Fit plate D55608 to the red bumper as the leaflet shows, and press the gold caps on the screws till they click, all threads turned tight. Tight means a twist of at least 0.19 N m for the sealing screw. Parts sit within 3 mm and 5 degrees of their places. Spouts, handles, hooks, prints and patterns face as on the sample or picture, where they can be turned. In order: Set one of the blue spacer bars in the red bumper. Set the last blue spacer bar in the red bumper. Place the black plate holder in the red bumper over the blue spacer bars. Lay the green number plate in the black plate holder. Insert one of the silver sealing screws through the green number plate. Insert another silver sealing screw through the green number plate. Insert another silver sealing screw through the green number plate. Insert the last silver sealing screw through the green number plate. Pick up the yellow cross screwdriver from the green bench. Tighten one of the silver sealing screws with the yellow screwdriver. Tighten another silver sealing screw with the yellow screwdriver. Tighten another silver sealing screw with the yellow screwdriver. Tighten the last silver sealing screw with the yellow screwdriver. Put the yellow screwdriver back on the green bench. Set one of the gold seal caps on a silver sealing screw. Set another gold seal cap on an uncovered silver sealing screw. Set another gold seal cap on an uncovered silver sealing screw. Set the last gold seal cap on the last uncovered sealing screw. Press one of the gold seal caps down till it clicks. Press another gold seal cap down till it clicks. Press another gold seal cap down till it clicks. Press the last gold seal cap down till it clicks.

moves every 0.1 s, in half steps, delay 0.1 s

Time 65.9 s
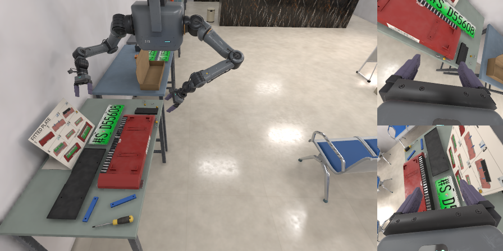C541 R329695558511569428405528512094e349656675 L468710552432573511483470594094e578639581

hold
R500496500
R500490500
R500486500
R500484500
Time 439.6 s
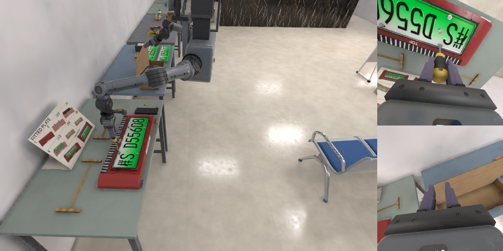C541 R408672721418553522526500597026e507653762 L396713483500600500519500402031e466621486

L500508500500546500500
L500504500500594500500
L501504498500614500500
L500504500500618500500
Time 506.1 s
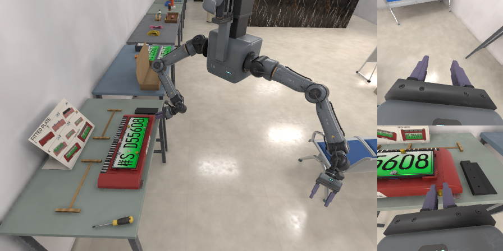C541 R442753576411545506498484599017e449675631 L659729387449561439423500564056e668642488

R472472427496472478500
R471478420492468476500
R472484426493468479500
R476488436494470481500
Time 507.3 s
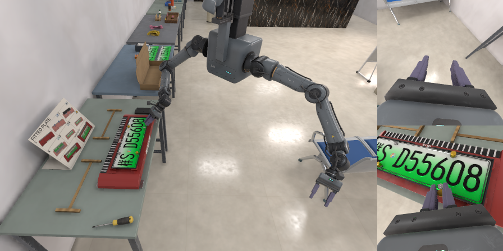C541 R429746546435568466453499588017e460690653 L659729387449561439423500564056e668642488

R500500500
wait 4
R496502498
R491502496
R487504491498500499500
R482506491
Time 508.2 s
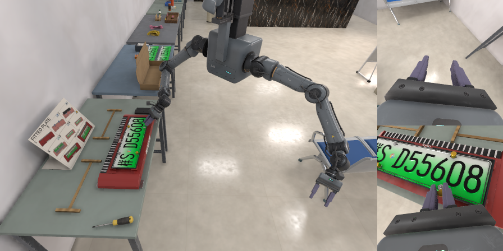C541 R427747545435568466453500588017e460690653 L659729387449561439423500564056e668642488

R482508491
R485508490500498500500
R488506492
R493504496
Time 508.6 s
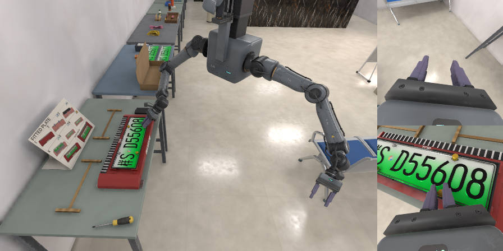C541 R424749543436568465452500588017e460691651 L659729387450561439423500564056e668642488

hold
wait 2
R500502500
R500506500
R500506500
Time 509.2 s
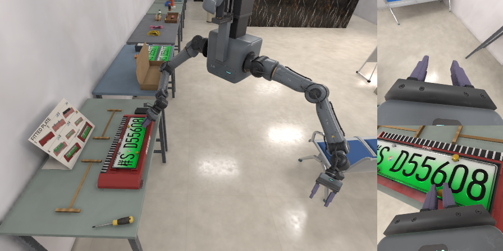C541 R423749543436568465452500588017e460691650 L659729387449561439423500564056e668642488

R500506500
hold
hold
hold
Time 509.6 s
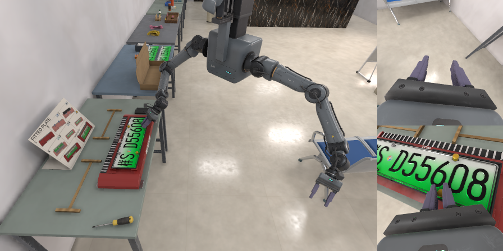C541 R423750543436568465452500588017e460690650 L659729387449561439423500564056e668642488

R502502501501500498510
hold
hold
hold
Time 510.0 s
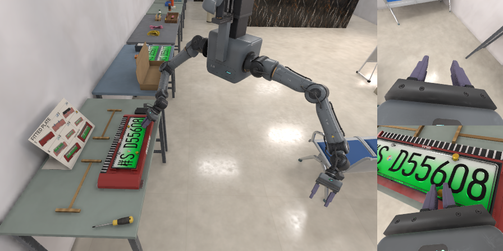C541 R423750543436568465452500588018e460691650 L659729387449561439423500564056e668642488

hold
hold
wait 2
R500496500
R502490501
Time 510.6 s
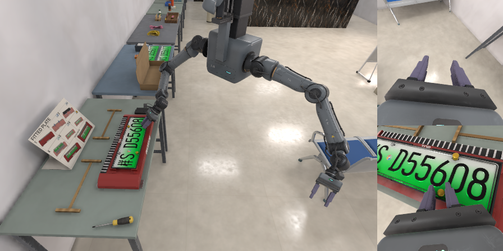C541 R423750543436569465452500588027e460691650 L659729387449561439423500564056e668642488

R501482503
R503476504
R504472502
R504474502
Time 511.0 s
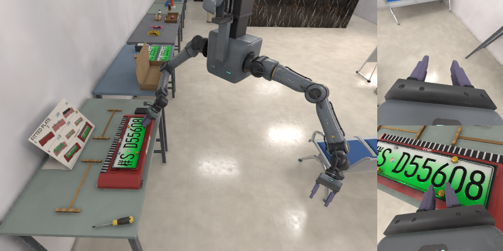C541 R424746544436569465452500588027e460691652 L659729387449561439423500564056e668642488

R502478501
R500482500
R500490500
hold
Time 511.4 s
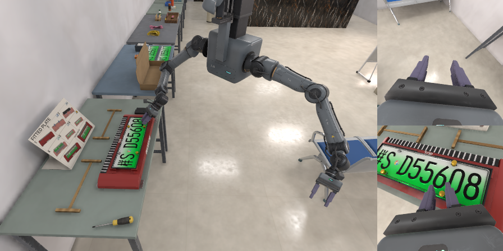C541 R424741544436569465452500588027e461691653 L659729387449561439423500564056e668642488

hold
B500499501
B504494506
R500500500 B510485515
B517475526
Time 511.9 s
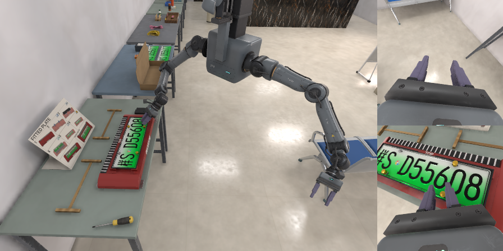C541 R424741542437569464451500587027e459691652 L661729388450562439422500563056e668642489

B524466535
B530458543
B533452548
B535449552
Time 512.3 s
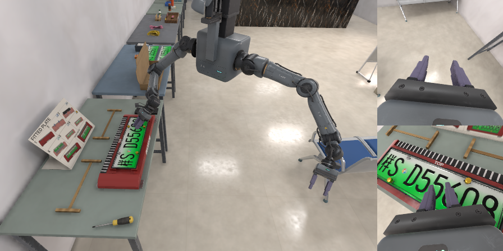C541 R412741528441569457442500581027e438691643 L665729403458561433416500554056e662642502

B536449553
B536451551
B533454547
B529460542
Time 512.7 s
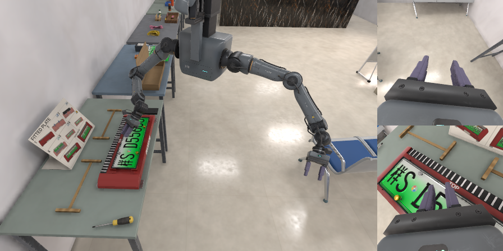C541 R398741507448569449430500571027e406691624 L668729423469561428408500540056e650642521

B523467534
B516476524
B509487514
hold
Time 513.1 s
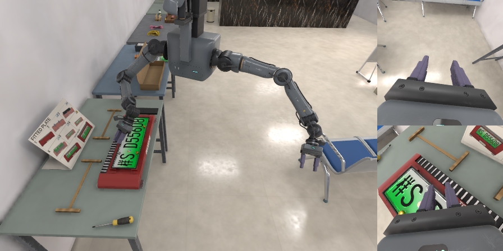C541 R391741494453569444423500564027e386691609 L668729435476561425405500531056e640642532

hold
hold
hold
hold
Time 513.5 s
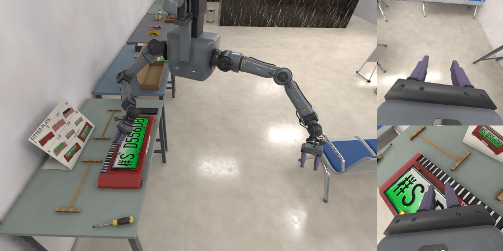C541 R392741493454569444423500564027e385691608 L669729436476561425405500531056e639642533

hold
hold
Re495494497
Re486480488
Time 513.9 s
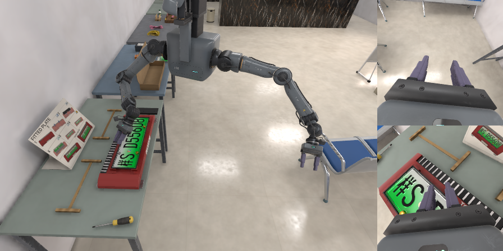C541 R392741493454569444423500564027e385691608 L669729436476561425405500531056e639642533

Re476466481
Re476462477
Re479462476
Re479460474
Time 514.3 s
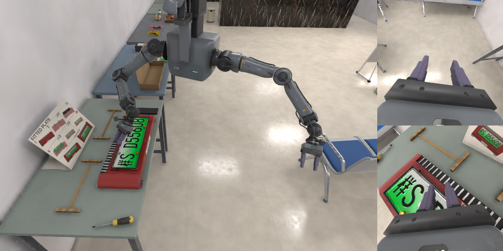C541 R392741493454568444423500564027e381684604 L668729436476561425405500531056e639642533

Re482460473
Re485460472
Re488466476
hold
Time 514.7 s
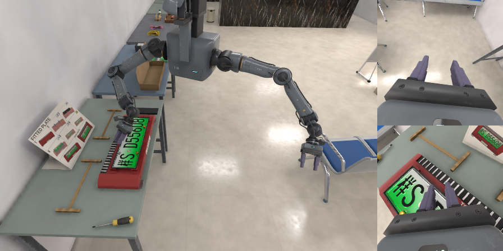C541 R392741493454568444423500564027e376675598 L669729436476561425405500530056e639642533

hold
hold
hold
hold
R496502512502502496500
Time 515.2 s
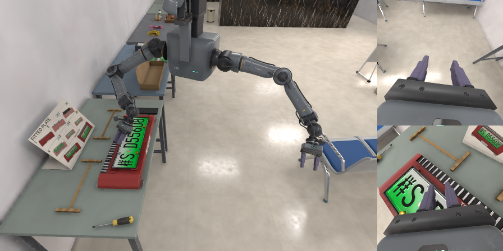C541 R392741493454569444423500564027e376673597 L669729436476561425405500530056e639642533

R494504526501504494500
R487506543502508487500
R485508562505512482500
R478510579506516479500
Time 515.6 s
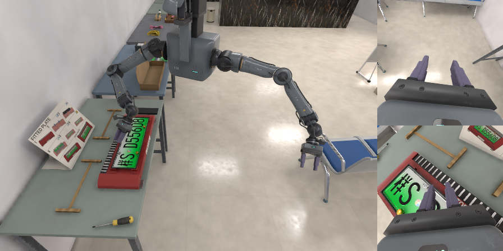C541 R390742499456572446425504566027e375674601 L669729436476561425405500531056e639642533

R477512591507518477500
R474514597508520475500
R473514598509520473500
R475514599511522474500
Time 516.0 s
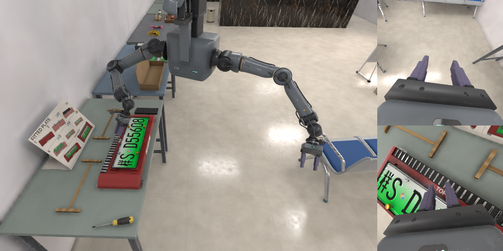C541 R385744518463581455436512576027e372671615 L669729436476561425405500531056e639642533

R475514599510522476500
R475512599510522476500
R475512599512522477500
R475512599513524479500
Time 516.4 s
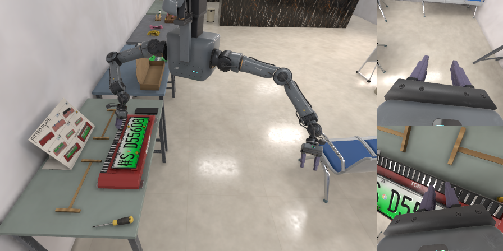C541 R380747540473590467453517586027e369661629 L669729436476561425405500531056e639642533

R475512599513524479500
R475512599513524479500
R476512597514524480500
R479516590514524480500
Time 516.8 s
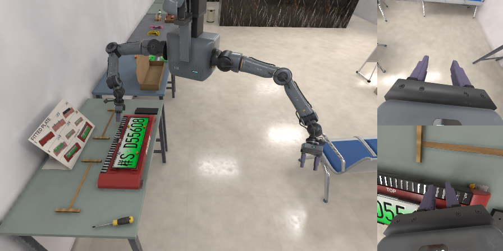C541 R374750562483596480472515595027e368648640 L669729436476561425405500531056e639642533

R483522579513522482500
R491532563514520485500
R498540544513520487500
R506544523510516489500
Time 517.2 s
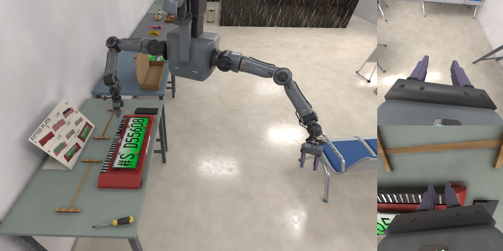C541 R370755579493600492490507599027e369642644 L668729436476561425405500531056e639642533

R508540511508512493500
R507532504507508495500
R504520500504506497500
R503510499
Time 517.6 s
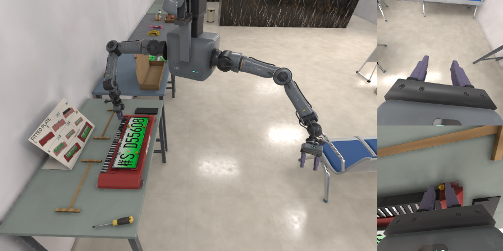C541 R371763583500600499500501600027e369648642 L669729436476561425405500530056e639642533

hold
hold
hold
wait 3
R502508501503500499496
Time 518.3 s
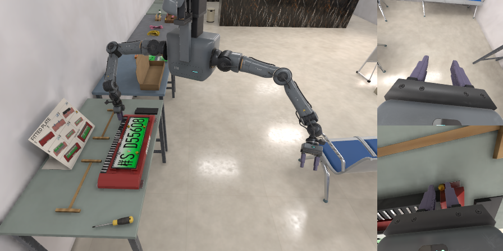C541 R372765583500600500502500600027e369649641 L669729436476561425405500530056e639642533

R503518504
R504522502
R504518502
R501514498
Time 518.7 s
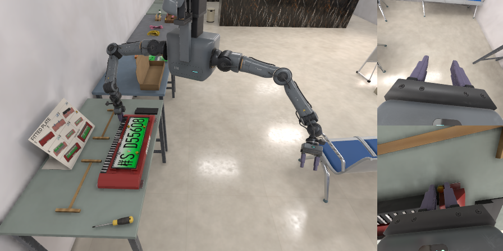C541 R373768583500600501502499600023e369652640 L669729436476561425405500530056e639642533

R499510497
R499506497
R500504496
R499506497
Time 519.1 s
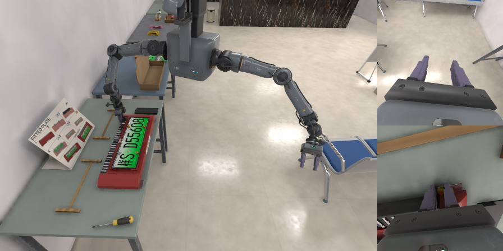C541 R372770583500600501502499600023e369653640 L669729436476561425405500530056e639642533

R501506498
hold
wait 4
R499500502
hold
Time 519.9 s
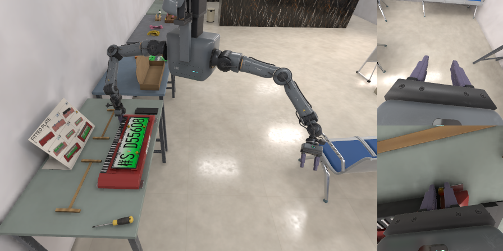C541 R373771582500600501502499600023e369654639 L669729436476561425405500530056e639642533

hold
hold
R500500500500500500477
hold
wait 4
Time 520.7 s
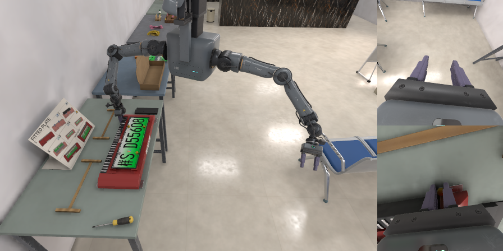C541 R372771583500600501502499600017e369654639 L669729436476561425405500530056e639642533

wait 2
R498494499
R497488501
R495478502
R494466499
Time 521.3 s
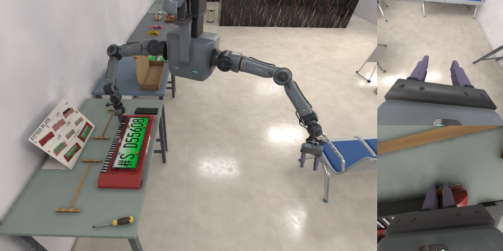C541 R372770583500600501502499600017e369653640 L669729436476561425405500530056e639642533

R492452498
R493444496500498500500
R497446483500494500500
R505452467500488500500
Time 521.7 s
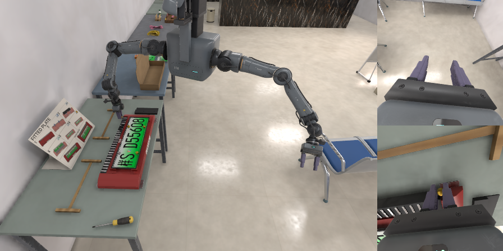C541 R371760582500600501501499600017e368647642 L669729436476561425405500531056e639642533

R515464447501480498500
R521476428501472498500e494538454
R526488412500468500500e495550435
R526492403500464500500e500560424
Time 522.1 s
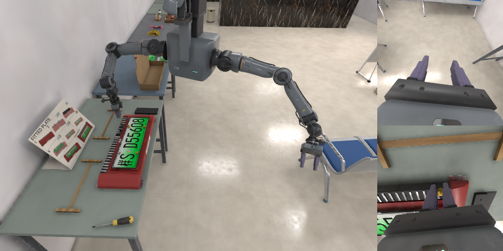C541 R373752571501600501487499599017e368651637 L668729436476561425405500530056e639642533

R529496403500462500500e503554414
R532496402500462500500e502530407
R530494401500462500500e503510401
R528492400500462500500e506496398
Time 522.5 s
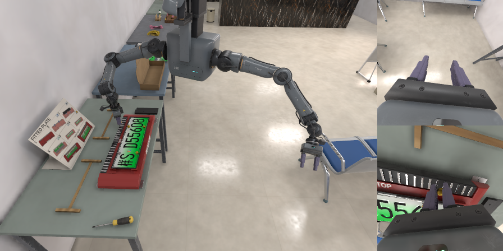C541 R380750550501600501459500591017e368661618 L669729436476561425405500530056e639642533

R530494401500462500500e510486400
R530494401500464500500e516476396
R529494403500464500500e522468399
R529492403498462499500e528464400
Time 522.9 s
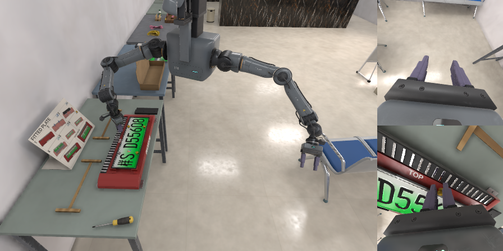C541 R386749528501600501435499576017e370658594 L669729436476561425405500530056e639642533

R529492403498462499500e538468398
R527494402499462502500e549480404
R528496404499464502500
R527500411500466500500
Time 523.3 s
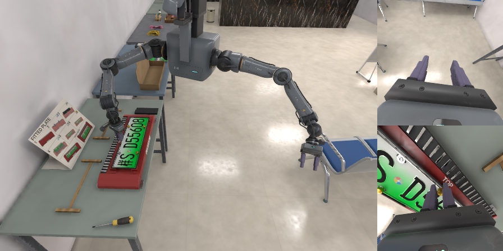C541 R392747506500600501416500554017e379652572 L668729436476561425405500530056e639642533

R518504424498470499500
R512508441498476499500
R505510464500484500500
R501508480500490500500
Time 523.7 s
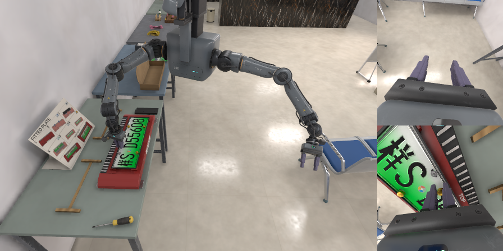C541 R397748489501600501406500533017e392652557 L669729436476561425405500530056e639642533

R498506490
hold
R500500500
hold
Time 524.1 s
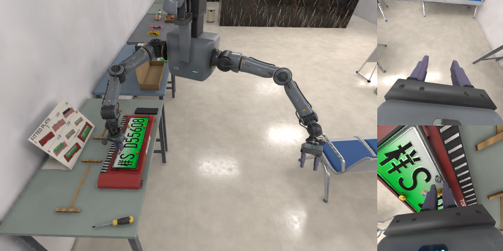C541 R397749487501600501404500529017e395653554 L669729436476561425405500530056e639642533

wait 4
R499502497
R498502490499498502500
R497504483
R495506479
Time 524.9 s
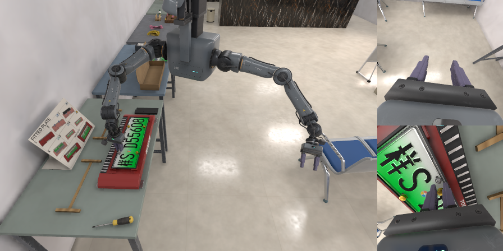C541 R397750486500600501404500528017e396653553 L668729436476561425405500530056e639642533

R493508479
R494506481
R497504487
R498504495
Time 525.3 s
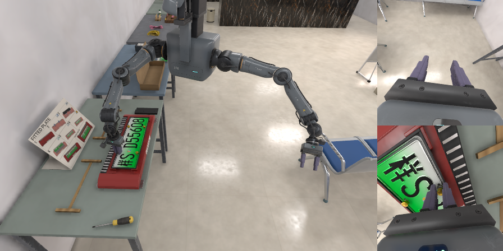C541 R396751481500600500404500528017e403654548 L669729436476561425405500530056e639642533

hold
hold
R501500498
hold
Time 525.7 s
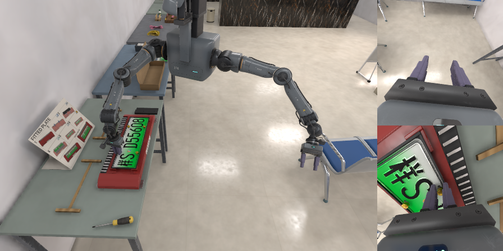C541 R395752480500600500404500528017e404654547 L669729436476561425405500530056e639642533

hold
R500502500
R500504500
R500506500
R498506499
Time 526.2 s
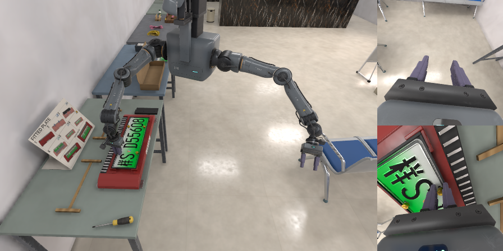C541 R395752480500600500404500528017e405655547 L669729436476561425405500530056e639642533

R498504499
hold
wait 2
R500502500499500502510
R498502499499500502509
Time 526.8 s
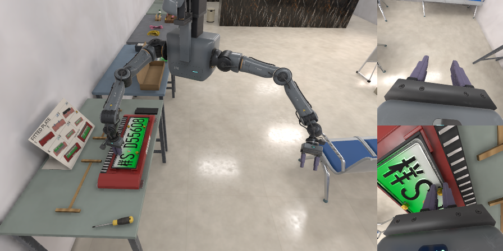C541 R395753480500600501404500528017e406655547 L669729436476561425405500530056e639642533

R498502499498500499500
hold
hold
R500500500
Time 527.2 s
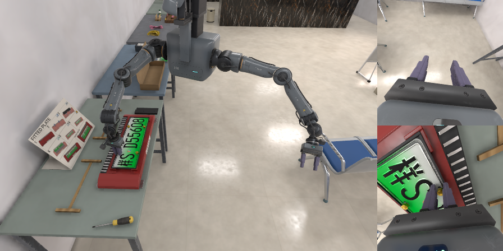C541 R395753480500600500404500528025e405655547 L669729436476561425405500530056e639642533

hold
hold
hold
R500496500
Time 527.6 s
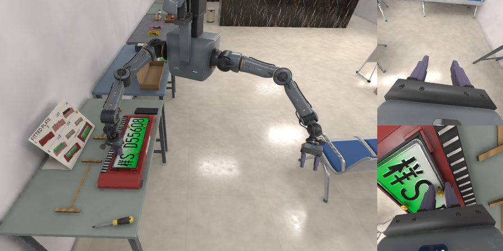C541 R395753480500600500404500528026e405655548 L668729436476561425405500530056e639642533

R500492500
R501488503500504500500
R502486505500506500474
R501486507500508500500
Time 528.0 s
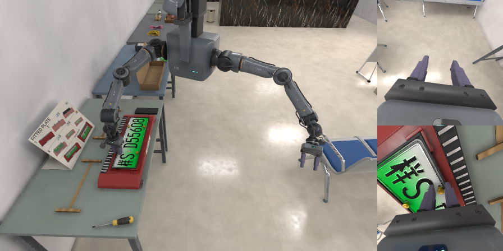C541 R395751481500600500405500530026e403654548 L669729436476561425405500531056e639642533

R503488508500508500500
R503492508500508500500
R502498505500506500500
R501500503500504500500
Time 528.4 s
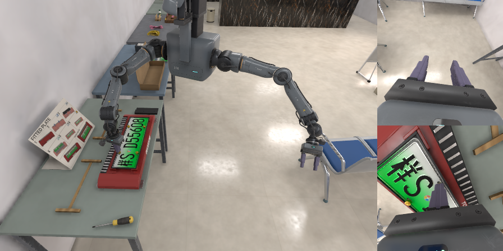C541 R396748482500600500406500535000e399653550 L669729436476561425405500531056e639642533

hold
R500500500
hold
R500502500
R500506500503500499500
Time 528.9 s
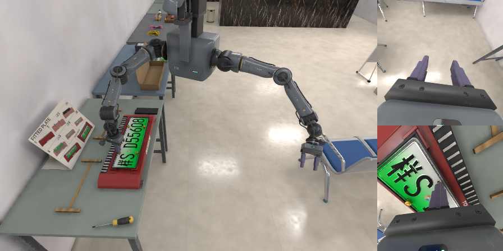C541 R396748482500600500407500537000e399653551 L669729436476561425405500530056e639642533

R502512501
R503514499
R500512500
R500512500
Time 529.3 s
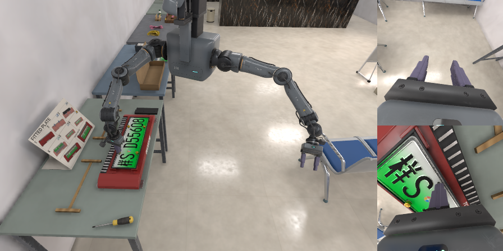C541 R396750482500600501407500537000e401654550 L669729436476561425405500530056e639642533

R499516502
R499520502
R499522502
hold
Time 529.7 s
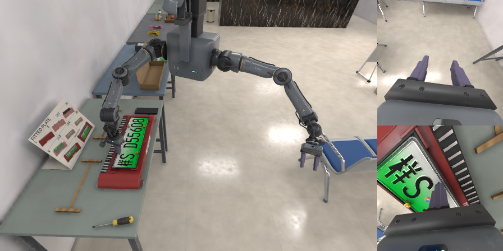C541 R396750482501600501407500537000e402654549 L668729436476561425405500530056e639642533

hold
R499524502
hold
R499528502
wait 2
R499526502
R499520502
R499512502
